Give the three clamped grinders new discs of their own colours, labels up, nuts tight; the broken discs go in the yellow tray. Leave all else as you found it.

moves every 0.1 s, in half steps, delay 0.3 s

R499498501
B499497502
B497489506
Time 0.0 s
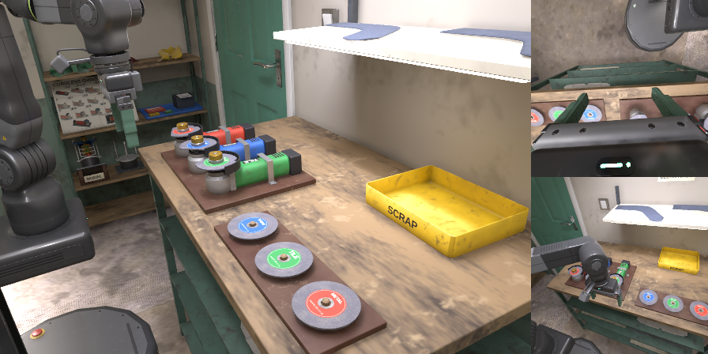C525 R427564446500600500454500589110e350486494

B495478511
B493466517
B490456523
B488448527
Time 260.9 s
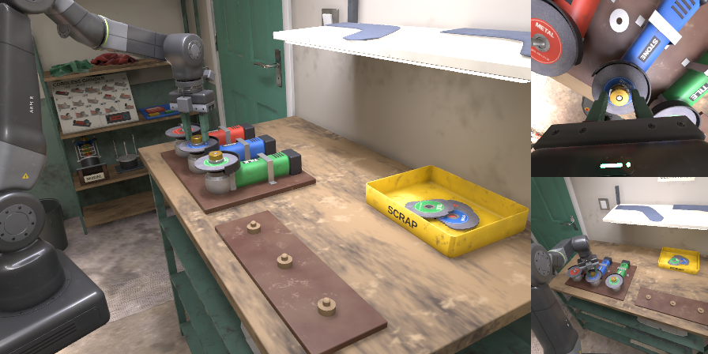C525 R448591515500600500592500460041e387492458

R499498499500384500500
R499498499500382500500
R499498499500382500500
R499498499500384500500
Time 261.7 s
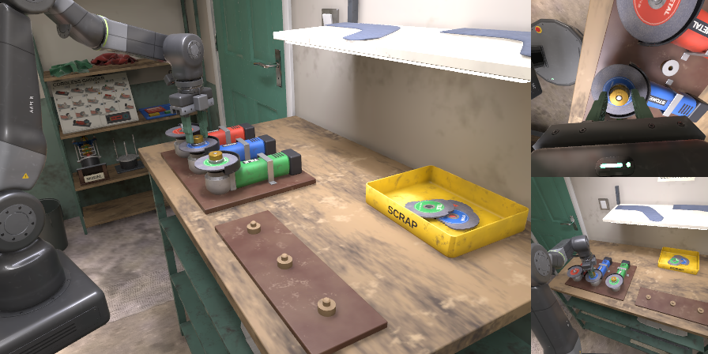C525 R448591515500600500546500589041e387492458

R499498499500384500500
R499500499500382500500
R499500499500382500500
R499498499500384500500
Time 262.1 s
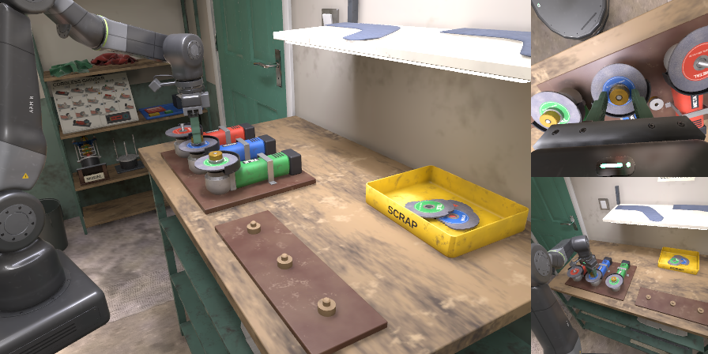C525 R448591515500600500463500593041e387492458

R499498499500384500500
R499498499500384500500
R500500497500384500500
R500498497500384500500
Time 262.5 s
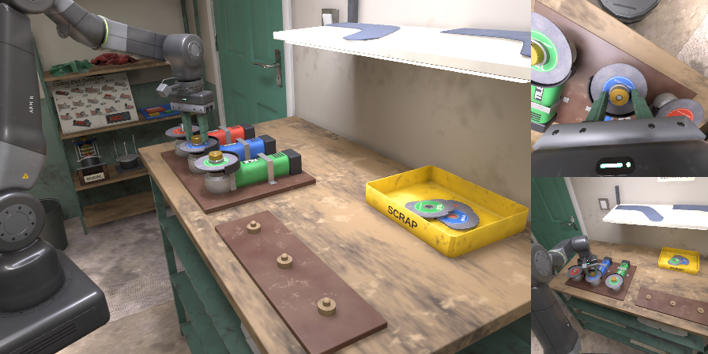C525 R448591515500600500405500532041e387492458

R499498499500382500500
R499498499500382500500
R499500499500392500460
R499500499500432500500
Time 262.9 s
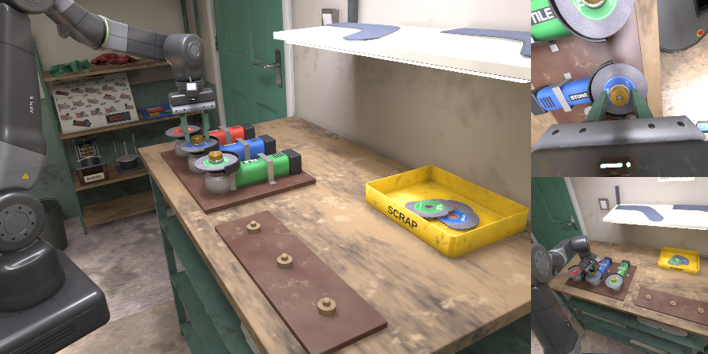C525 R448591515500600500413500450041e387492458

R499498499501474499500
hold
R499498499500500500500
hold
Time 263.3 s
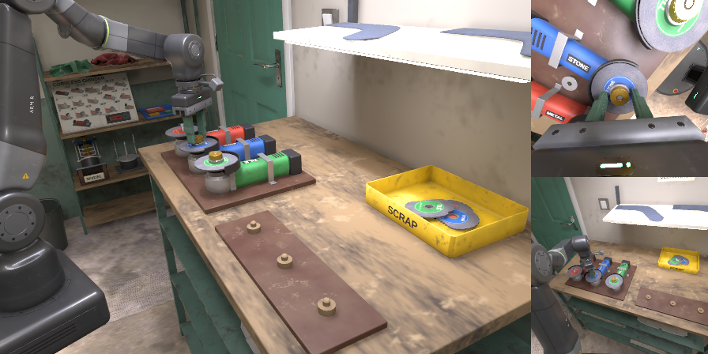C525 R448591515500600500459500409041e387492458

R499498499500508500500
R499500499500544500500
R499500499500584500500
R499500499500604500500
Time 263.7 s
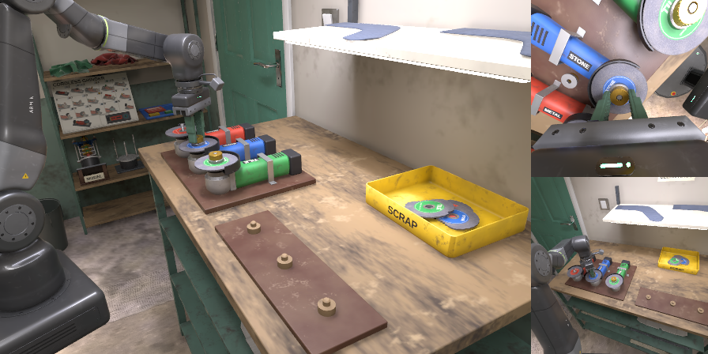C525 R448591515500600500459500409030e387492458

R499500499500608500500
R499500499500608500500
R499500499500608500500
R499500499500608500500
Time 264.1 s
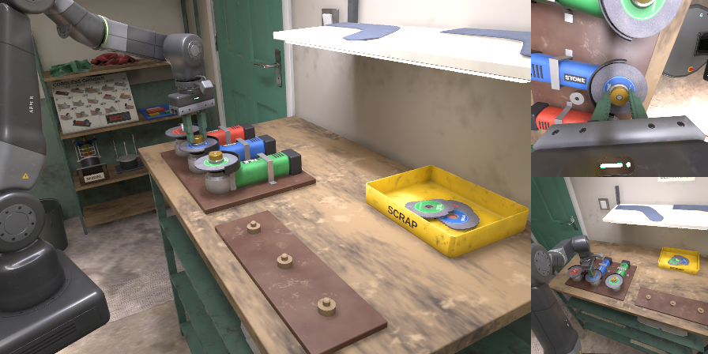C525 R448591515500600500415500448030e387492458

R499500499500608500500
R499500499500608500500
R499500499500608500500
R499500499500608500500
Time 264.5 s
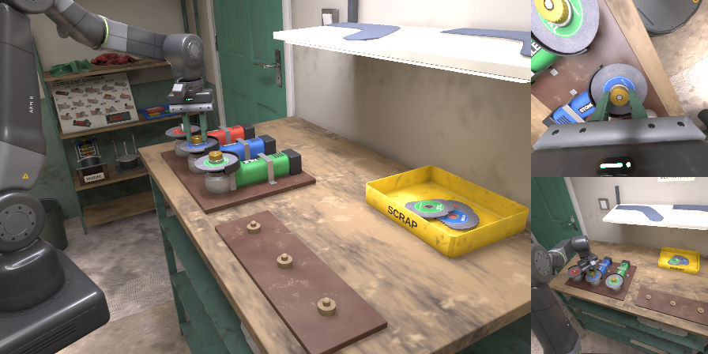C525 R448591515500600500403500524030e387492458

R499500499500608500500
R499500499500608500500
R499500499500608500500
R499500499500608500500
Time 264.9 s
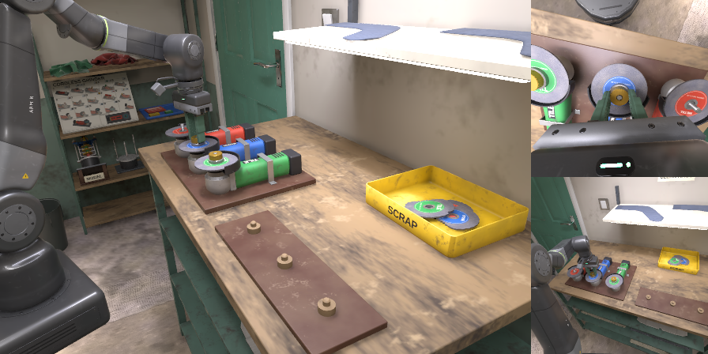C525 R448591515500600500449500586030e387492458

R499500499500608500500
R499500499500608500500
R499500499500600500500
R499500499500564500500
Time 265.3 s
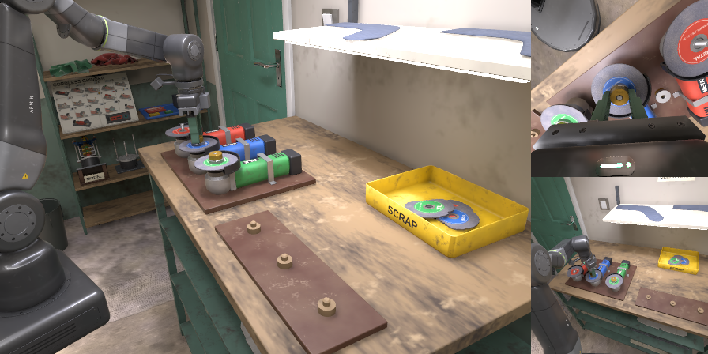C525 R448591515500600500526500597030e387492458

hold
hold
hold
R499500499500538500500
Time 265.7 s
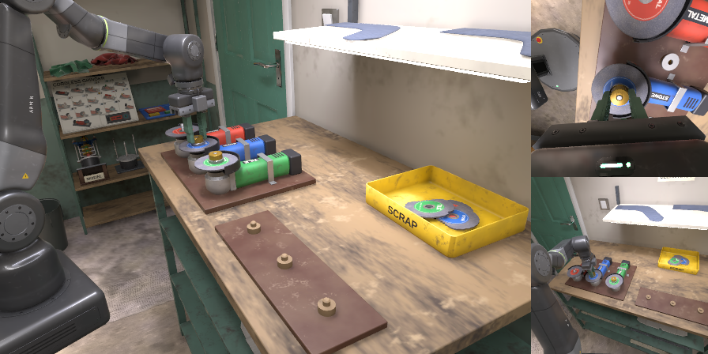C525 R448591515500600500574500567030e387492458

R499500499500578500500
R499498499500590500500
R499498499500586500500
R499498499500580500500
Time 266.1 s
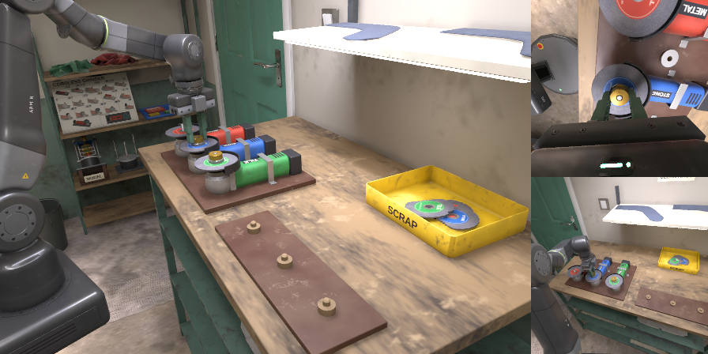C525 R448591515500600500585500552029e387492458

R499498499500574500500
R499498499500564500500
R499500499500552500500
R499500499500532500500
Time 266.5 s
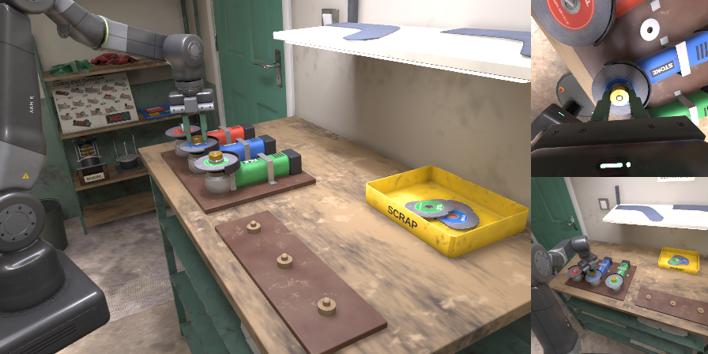C525 R448591515500600500600500496032e387492458

hold
hold
R499498499500500500517
hold
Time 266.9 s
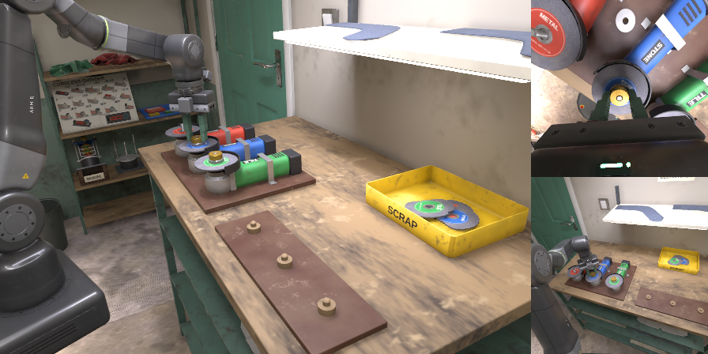C525 R448591515500600500594500466031e387492458

hold
hold
hold
hold
hold
